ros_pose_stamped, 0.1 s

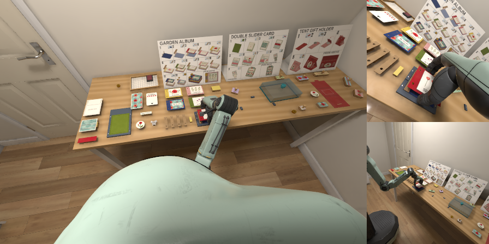R 509 -312 50, 2 -1 -100, 99 -15 2, 79, tips 19 7 149, 31 105 150, 8 105 150, -13 51 70. Base. Head -19 58. Camera 96 -23 720, 51 -18 -84, -33 -94 0
pose: {position: {x: 0.5085, y: -0.3119, z: 0.0503}, orientation: {x: 0.760, y: 0.650, z: 0.005, w: 0.008}}
gripper: {position: 0.0787}
thumb: {thumb_x: 0.0188, thumb_y: 0.0074, thumb_z: 0.1490}
index: {index_x: 0.0306, index_y: 0.1055, index_z: 0.1501}
middle: {middle_x: 0.0082, middle_y: 0.1050, middle_z: 0.1499}
ring: {ring_x: -0.0135, ring_y: 0.0506, ring_z: 0.0701}
base: {forward: 0.0000, left: 0.0000, turn_left: 0.000}
head: {pan: -0.335, tilt: 1.005}

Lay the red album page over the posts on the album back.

pose: {position: {x: 0.5085, y: -0.3120, z: 0.0472}, orientation: {x: 0.760, y: 0.650, z: 0.005, w: 0.008}}
gripper: {position: 0.0638}
thumb: {thumb_x: 0.0193, thumb_y: 0.0120, thumb_z: 0.1492}
index: {index_x: 0.0301, index_y: 0.1036, index_z: 0.1503}
middle: {middle_x: 0.0082, middle_y: 0.1015, middle_z: 0.1492}
ring: {ring_x: -0.0135, ring_y: 0.0507, ring_z: 0.0700}
